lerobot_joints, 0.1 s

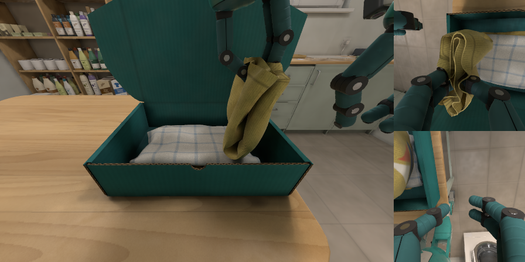R joints 94 79 -79 133 -85 80 -15, 345 -217 138, 1 -1 -100, -1 -100 1, 28, tips 0 -23 145, 12 22 147, -12 22 147. L joints 102 34 -72 97 -84 72 172, 420 -92 174, 0 -32 -95, 3 95 -32, 0, tips 0 7 146, 12 -6 148, -12 -6 148. Torso joints 469. Base. Head 0 34. Camera 196 0 217, 82 0 -57, 0 -100 0
{"right_j1.pos": 94.3, "right_j2.pos": 79.1, "right_j3.pos": -78.7, "right_j4.pos": 133.2, "right_j5.pos": -85.1, "right_j6.pos": 80.1, "right_j7.pos": -15.2, "right_grip.pos": 22, "right_thumb_x.pos": 0.0, "right_thumb_y.pos": -23.0, "right_thumb_z.pos": 145.3, "right_index_x.pos": 11.5, "right_index_y.pos": 22.3, "right_index_z.pos": 146.6, "right_middle_x.pos": -11.5, "right_middle_y.pos": 22.0, "right_middle_z.pos": 146.7, "left_j1.pos": 101.7, "left_j2.pos": 33.8, "left_j3.pos": -72.3, "left_j4.pos": 96.8, "left_j5.pos": -83.6, "left_j6.pos": 72.2, "left_j7.pos": 172.2, "left_grip.pos": 0, "left_thumb_x.pos": 0.0, "left_thumb_y.pos": 7.3, "left_thumb_z.pos": 146.4, "left_index_x.pos": 11.5, "left_index_y.pos": -6.0, "left_index_z.pos": 147.8, "left_middle_x.pos": -11.5, "left_middle_y.pos": -5.9, "left_middle_z.pos": 148.0, "t1.pos": 469.3, "forward.pos": 0.0, "left.pos": 0.0, "turn_left.pos": 0.0, "pan.pos": -0.1, "tilt.pos": 34.5}

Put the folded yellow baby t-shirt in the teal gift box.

{"right_j1.pos": 94.3, "right_j2.pos": 79.0, "right_j3.pos": -78.7, "right_j4.pos": 133.1, "right_j5.pos": -85.1, "right_j6.pos": 80.2, "right_j7.pos": -15.2, "right_grip.pos": 22, "right_thumb_x.pos": 0.0, "right_thumb_y.pos": -22.8, "right_thumb_z.pos": 145.2, "right_index_x.pos": 11.5, "right_index_y.pos": 22.0, "right_index_z.pos": 146.2, "right_middle_x.pos": -11.5, "right_middle_y.pos": 21.9, "right_middle_z.pos": 146.8, "left_j1.pos": 108.5, "left_j2.pos": 39.6, "left_j3.pos": -84.9, "left_j4.pos": 100.3, "left_j5.pos": -75.7, "left_j6.pos": 56.3, "left_j7.pos": 171.8, "left_grip.pos": 0, "left_thumb_x.pos": 0.0, "left_thumb_y.pos": -6.3, "left_thumb_z.pos": 139.9, "left_index_x.pos": 11.5, "left_index_y.pos": 5.7, "left_index_z.pos": 142.2, "left_middle_x.pos": -11.5, "left_middle_y.pos": 6.6, "left_middle_z.pos": 142.1, "t1.pos": 469.5, "forward.pos": 0.0, "left.pos": 0.2, "turn_left.pos": 0.0, "pan.pos": 0.0, "tilt.pos": 34.5}
